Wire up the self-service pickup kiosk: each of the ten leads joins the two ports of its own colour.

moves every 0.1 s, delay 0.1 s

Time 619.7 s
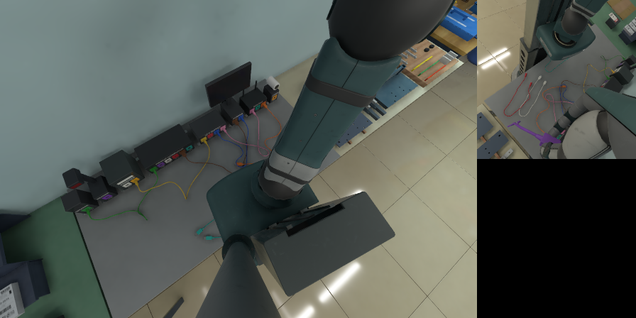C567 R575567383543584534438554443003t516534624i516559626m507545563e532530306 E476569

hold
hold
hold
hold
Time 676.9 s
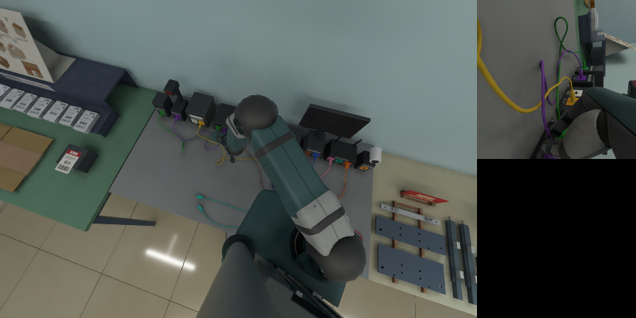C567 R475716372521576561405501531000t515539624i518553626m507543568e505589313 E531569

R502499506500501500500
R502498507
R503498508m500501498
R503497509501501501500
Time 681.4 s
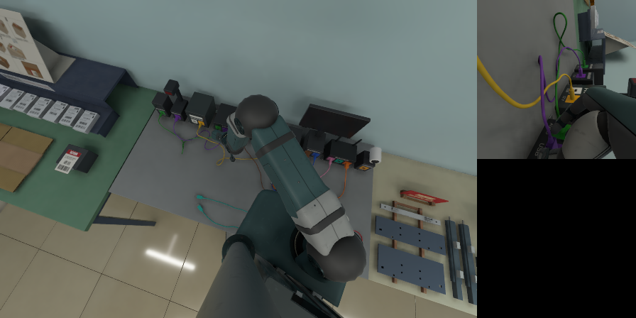C567 R475716374521576561405500532014t515527624i515568625m507544574e506589313 E531569

R498492493
R498491492500499500500
R497487489500498500500
R496485487500498500500
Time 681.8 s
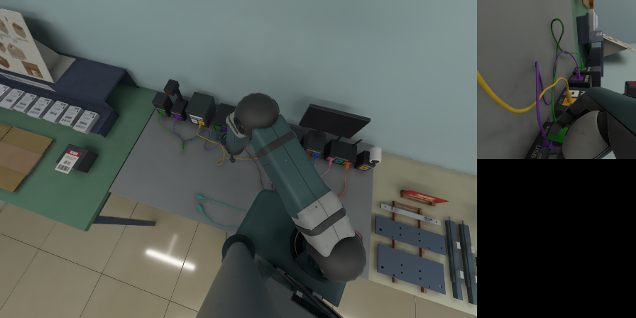C567 R475713371520576561405500531013t515527624i515567625m507544574e505586312 E531569

R496484486500498500500
R496486487500498500500
R496487489500498500500
R497490491500498500500
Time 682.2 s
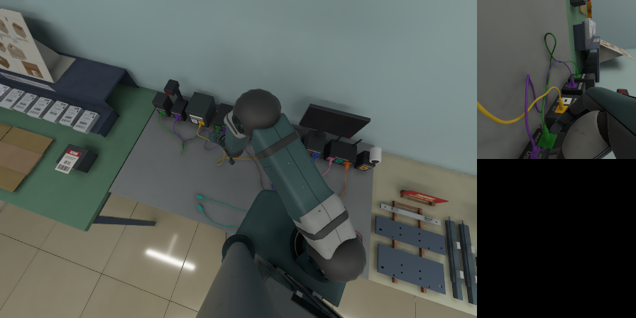C567 R473707366518576562404500528013t515527624i515567625m507544574e505579309 E531569

R498494494
hold
R500499500
hold
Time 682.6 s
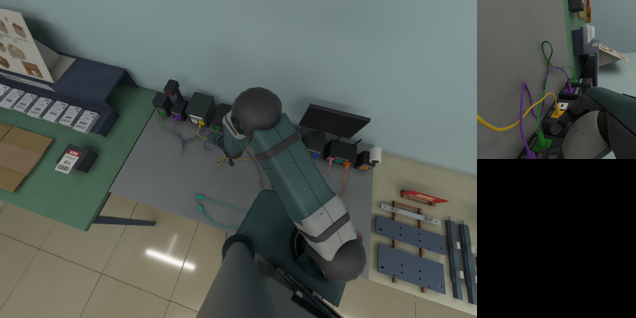C567 R472705363517576562403500526013t515527624i515567625m507544574e504577307 E531569

hold
B494500509
B483500524
B470499542
R498499497 B460498557
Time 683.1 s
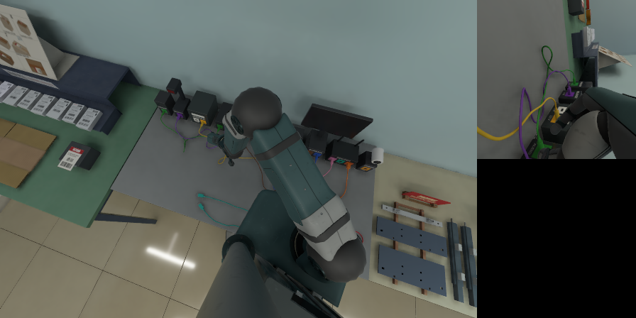C567 R471705363517577562404500526013t515527624i515567625m507544574e503577306 E531569

R499499498 B452497567
R500499499 B449497571
R500499499 B449497571
B452497567
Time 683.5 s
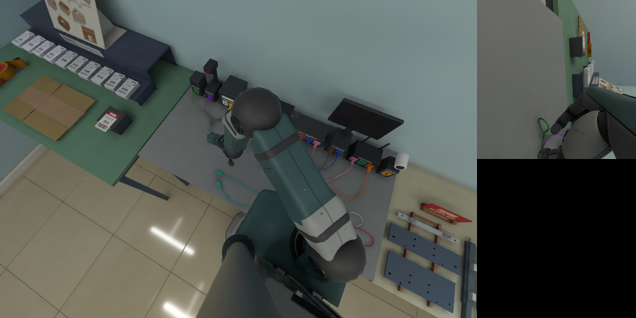C567 R472705363517576562403500526013t515527624i515567625m507544574e504577307 E531569

B459498557
B468498544
R501500501 B481499527
hold
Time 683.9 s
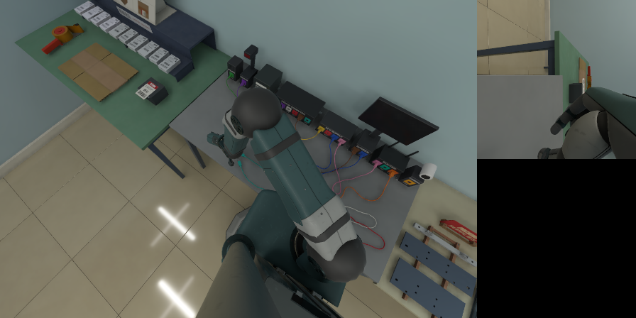C567 R472704364517576562403501526013t515527624i515567625m507544574e505577308 E531569

R502501502
hold
hold
hold
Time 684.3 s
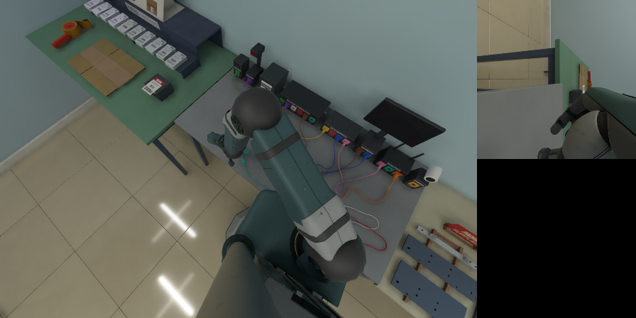C567 R472705363517576562404500526013t515527624i515567625m507544574e504577307 E531569

hold
hold
R514498501497507505500t500498500i500501500
R528495502495514509500
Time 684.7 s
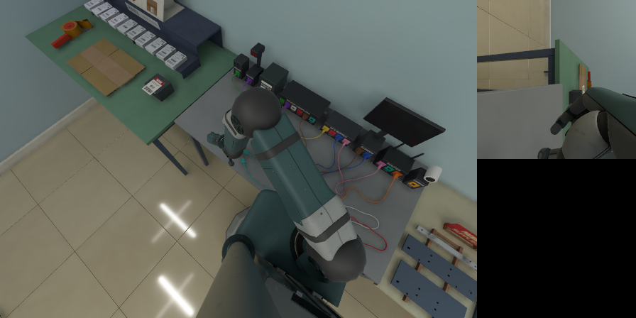C567 R472705363517576562404500526013t515527624i515567625m507544574e504577307 E531569

R537494503494518512500
R539494504494519513500
R540494504494520513500
R542493504494520513500
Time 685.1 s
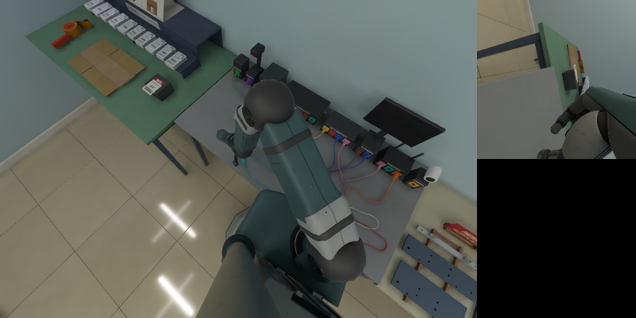C567 R485703364518584552413489548015t515526624i516568625m507544574e511574310 E531569

R544494502495521514500
R546495500495522515500
R547496497495523516500
R547497496496523516500
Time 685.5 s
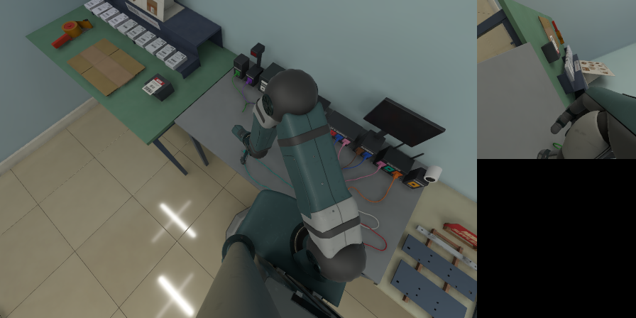C567 R502701364513591540434478572015t515525624i516568625m507544574e521571313 E531569

R548497494497523516500
R548498493497523515500
R548499490498523515500
R546499489498522515500
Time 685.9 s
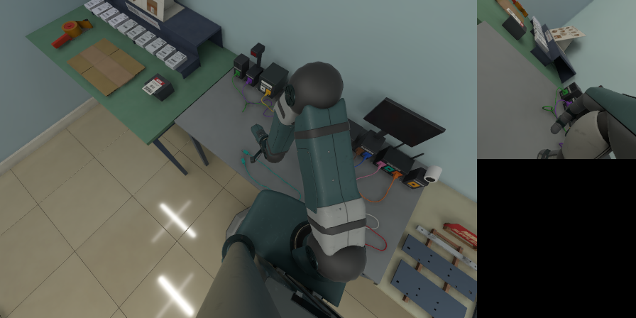C567 R520700361503595532467471590016t515525624i516568625m507544574e532570315 E531569

R538500490499518512500
R527500493500513509500
R517501496500508505500
R514500496500506504500
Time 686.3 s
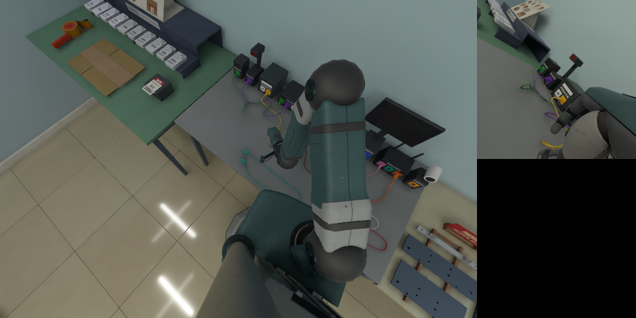C567 R534699357494595531497469595016t515525624i516568625m507544574e542570317 E531569

R523501492500511507500
R537501487501519512500
R544502484501523515500
R545503482502524516500
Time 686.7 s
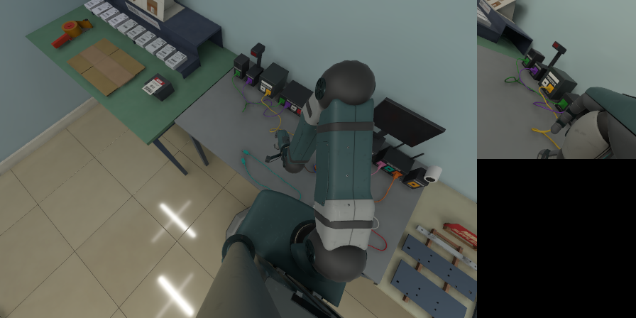C567 R544700354489594533516469594016t515525624i516568625m507544574e549572318 E531569

R544504480503524515500
R544505478503524515500
R544505477504524514500
R544506476505524514500
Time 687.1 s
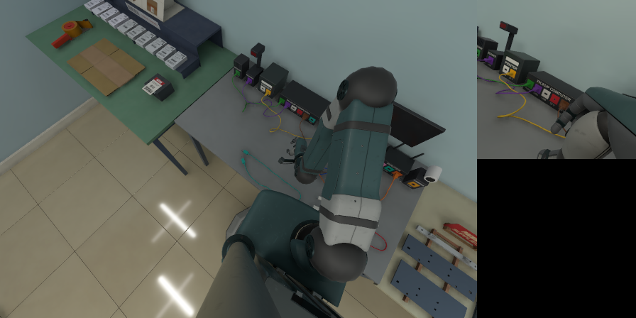C567 R561701346480589541553474581016t515525624i516568625m507544574e563577319 E531569

R543508475505524513500
R541508475505523512500
R531506480504517509500
R519504486503511506500
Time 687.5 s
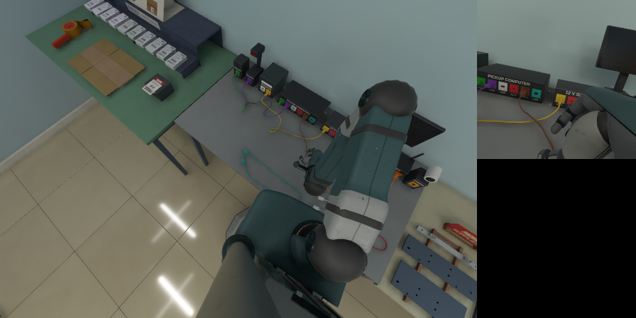C567 R577703337480581554580482557016t515525624i516568625m507544574e578584317 E531569

R513503490502508504500
R514503490503508504500
R523506483505514506500
R533510476506519509500
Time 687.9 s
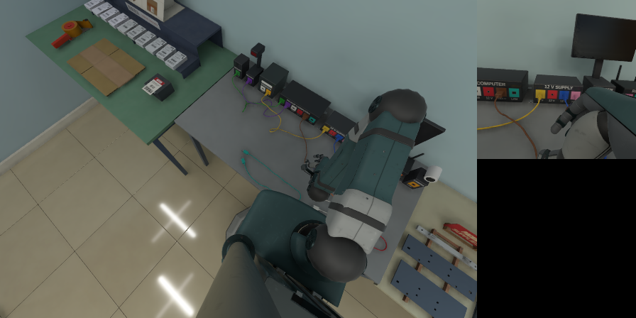C567 R584705332482577561589486544016t515525624i516568625m507544574e586588315 E531569

R537512473507522511500
R535514474508522510500
R526515479507516507500
R517516486504511504500
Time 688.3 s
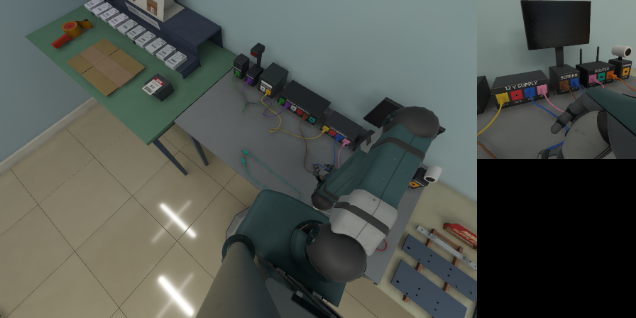C567 R598709323490569572599497516016t515525624i516568625m507544574e599597309 E531569

R509514493502505502500
R504511497
R501506499
hold
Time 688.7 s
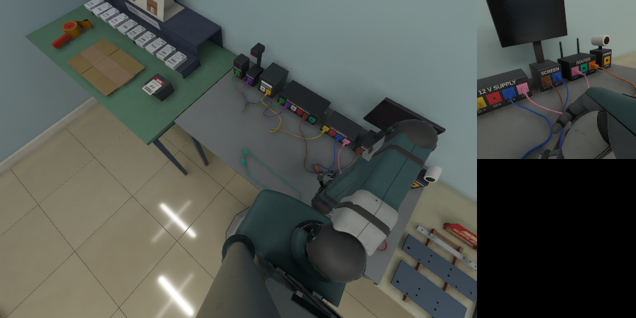C567 R602715320495565576600500506016t515525624i516568625m507544574e604604307 E531569

hold
hold
R497499505498498500500t500501500
R494498509497496500500t500506499i500496499m500500499
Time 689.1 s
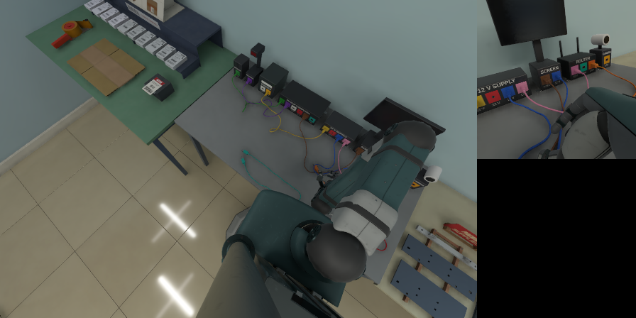C567 R602715319495566575600500506016t515525624i516568625m507544574e604605307 E531569

R493497511497495500500t500501500i499500500m500499500
R493498511497495499500t500505499i500496499m500500499
R493500511497495499500t500500501i500499501m500500501
R493503510497495500500t500502500i500499500
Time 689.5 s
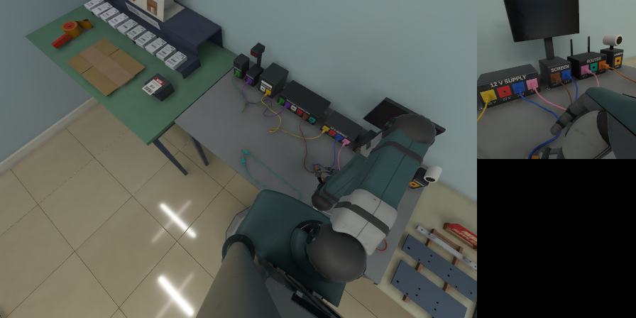C567 R600715324490569572599500514010t515529624i515565624m507544573e600601309 E531569

R495507507498497500500t500499501i500500501
R498509504499498500500t500504499i500497499
R499509501t500499500i500501500
R500508500i500501500
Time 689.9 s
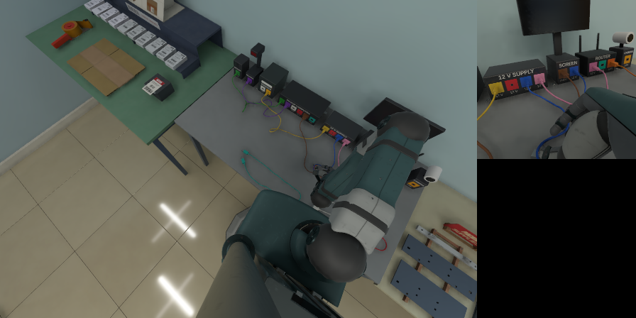C567 R598718326487571570598500518008t515531624i515564625m507544574e598601311 E531569

R500507500i500501501
R500506499
R499504499
R499503499
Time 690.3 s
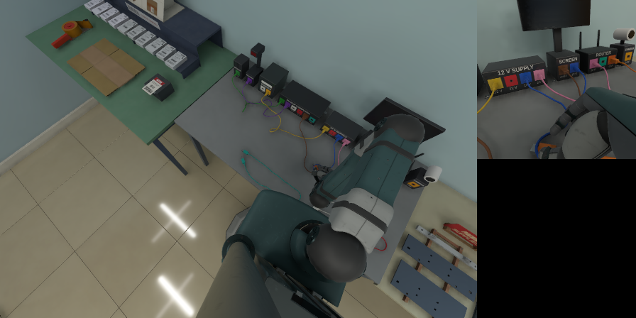C567 R598720326487571570598500518011t515529624i515565626m507544574e598604311 E531569

R498503500
R498503500
R499502500
R499502499
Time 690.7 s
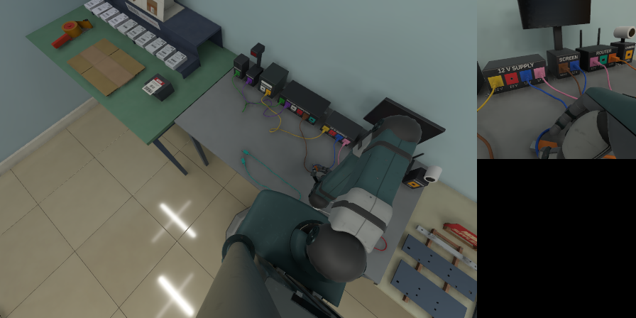C567 R597721326487570570598501518010t515529624i515565626m507544574e598606312 E531569

R499503499
R499504500
R499505500t499499501
R499505500
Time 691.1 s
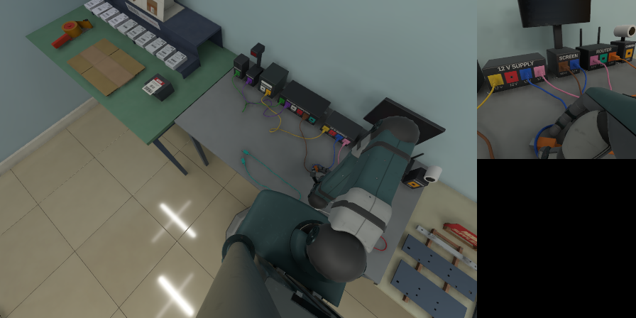C567 R597723326487570570598501518010t516529624i515565626m507544574e598607312 E531569

R500503500500499499500
hold
R501501500500500500500t498499500
Rt498506500i500494500
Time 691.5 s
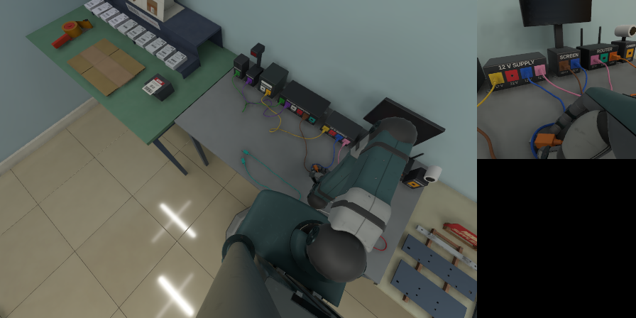C567 R596723326487571570598500519010t516529625i515565626m507544574e598609312 E531569

Rt499506500
Rt499506500i500494500
Rt499504500i500495500
Rt499507498i501493498m500500499
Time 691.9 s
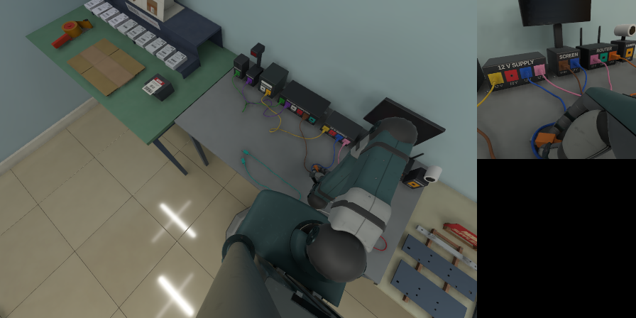C567 R597723326487570570598500518004t516533625i515560626m507544574e598609312 E531569

Rt500514496i502487496m500500497
Rt500518494i503483494
R500501500m500500497
Rm500500497
Rm500500497
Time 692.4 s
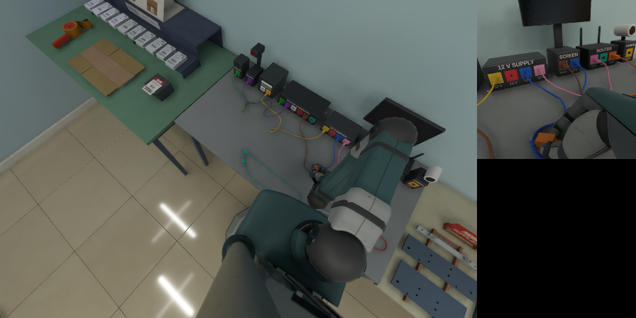C567 R597724326487570570598500518002t516534625i516559626m507544571e598609312 E531569

hold
Rt500519493i503482493m500500497
R501499498t501522492i504479492m500500497
R501497496500501500500t501523492i504478491m500500497
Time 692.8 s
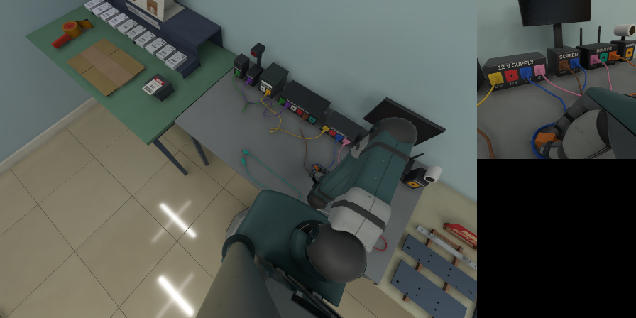C567 R597724326487570570598500518002t516535625i516559626m507544567e598609312 E531569

R502493493500502500500t501520493i501480492m500500497
R503490491500502500500t502513496i495487495m500500497
R503486489500502500500t504510497i496489496m500501498
R502484489500502500500i502488496
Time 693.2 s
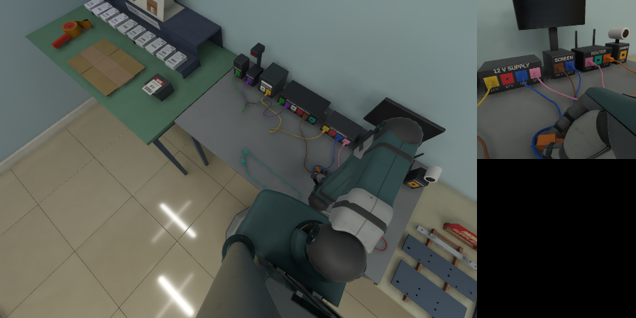C567 R597720323489571570599500516002t512535625i516559626m507544563e599607311 E531569

R501489493500502500500
R502494497
R508489497500503500500
R516480495499505501500
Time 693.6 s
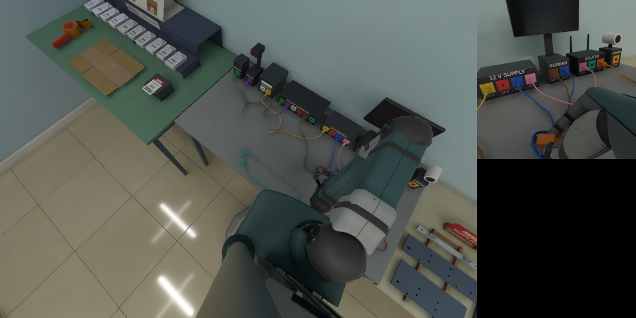C567 R598716320490571570599500513003t513535625i516559626m507545563e601603309 E531569

R528472496499507501500
R535471498498508502500
R526481499499506501500
R513492499
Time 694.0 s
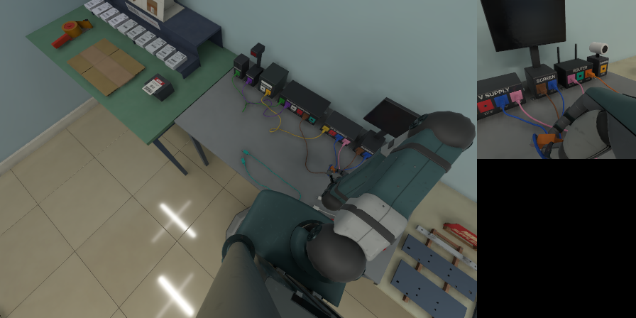C567 R610706319496572569600502503003t513535625i516559626m507545563e605589302 E531569

R514492499499503501500
R526486498499506502500
R540482493498509502500
R546483489498511503500
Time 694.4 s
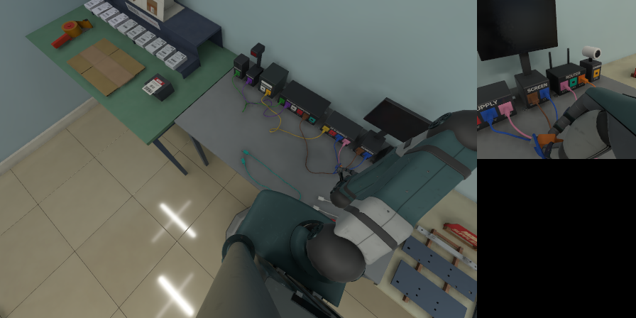C567 R618701318499572569600504497003t513535625i516559626m507545563e606580297 E531569

R539489487498509503500t503513496i502487496
R526495488498507502500t503515496i502485495
R517498490498505501500t503513496i502487496
R514499488499505501500t502512497
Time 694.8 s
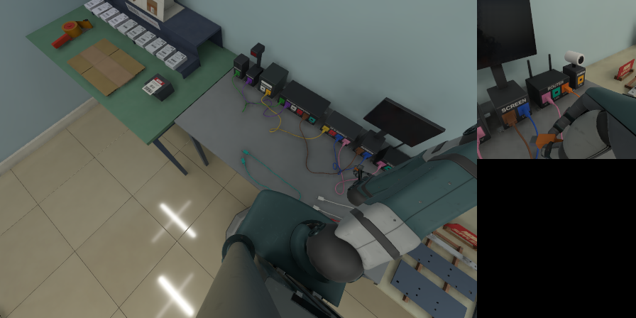C567 R632697314504574567599508485003t514535625i516559626m507545563e608571287 E531569

R520499477498508503500i502488496
R526497465498512504500
R521495460498512504500
R512495460498511503500t502514495i501486495
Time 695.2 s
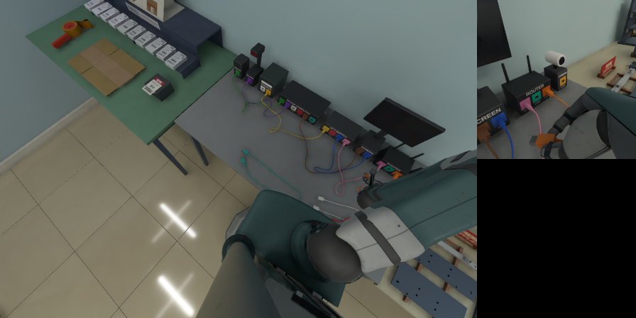C567 R640697303509576564596511473003t514534625i516559626m507545563e611568279 E531569

R506495464498510503500t502512496i501488496
R504496469499508502500
R502498481499505501500
hold
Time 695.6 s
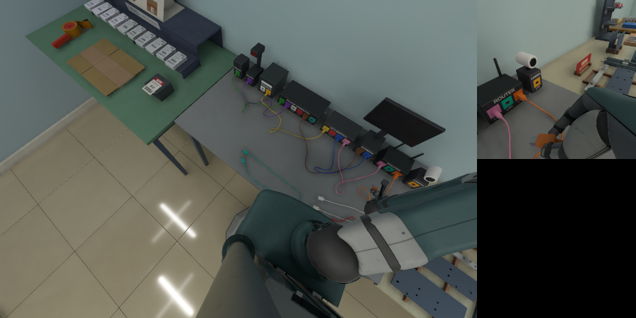C567 R643695290514577562591514461003t514534625i516559626m507545563e613564269 E531569

hold
hold
hold
hold
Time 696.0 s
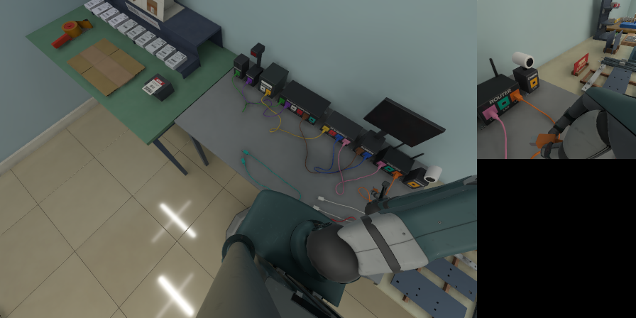C567 R643695289514578561591514461003t514534625i516559626m507545563e614564268 E531569

R501500499
hold
hold
hold
B501500500
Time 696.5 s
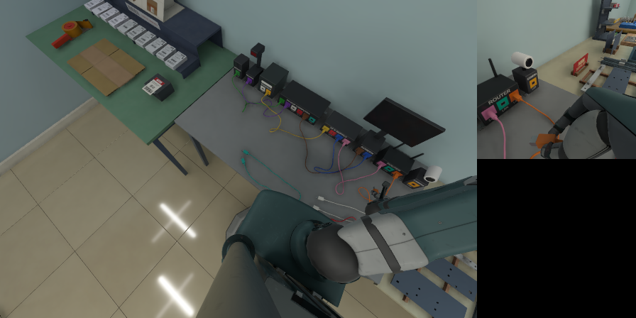C567 R643695289514578561591514460003t514534625i516559626m507545563e614564268 E531569

B508500498
B521500495
B537500494
B550500496
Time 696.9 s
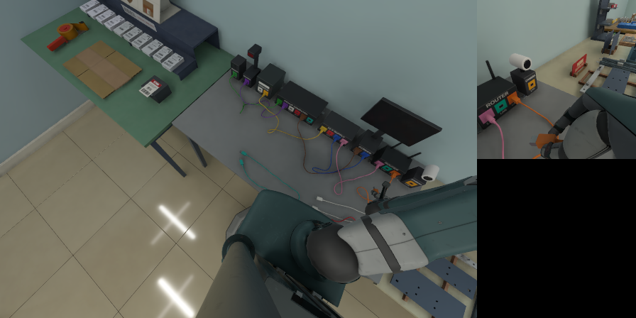C567 R643695289515577561591514460003t514534625i516559626m507545563e614564269 E531569

B558500493
B561501491
B560501491
B554501491
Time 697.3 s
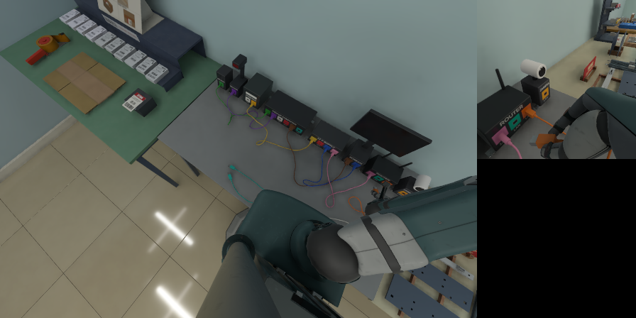C567 R643695289514578561591514460003t514534625i516559626m507545563e614564268 E531569

B544501491
B531501494
B515501497
hold
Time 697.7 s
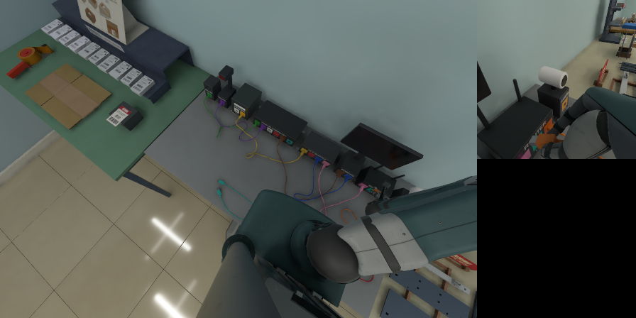C567 R643695288514578561591514460003t514534625i516559626m507545563e613564267 E531569

hold
hold
Rt501512496
hold
